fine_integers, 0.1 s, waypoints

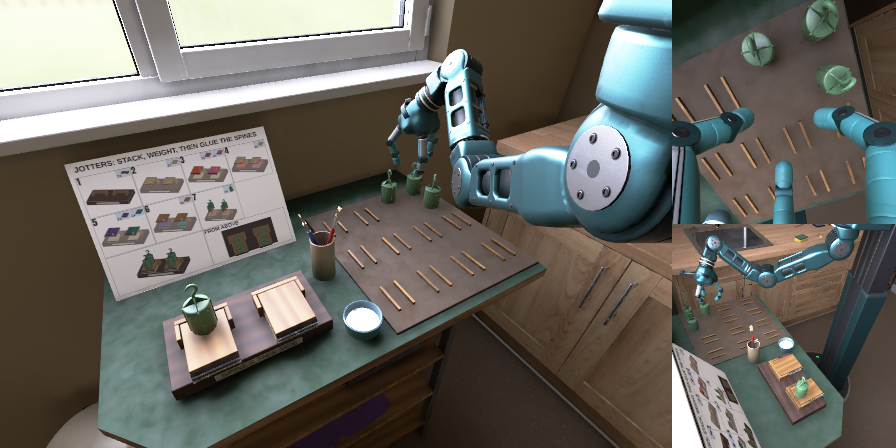R 653 -30 169, 8 -1 -100, -54 -84 -3, 63, tips 0 -40 152, 35 20 152, -34 20 152. Base. Camera -103 266 551, 80 -10 -59, -14 -99 -2
65263,-2992,16895,-30000,8790,-1170,6328,0,-4025,15235,3468,2002,15233,-3422,1976,15190,0,0,0

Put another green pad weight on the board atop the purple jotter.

68010,-9933,15005,-29966,8892,-1291,6356,0,-4080,15215,3461,2036,15227,-3456,1934,15183,3,-3,-5
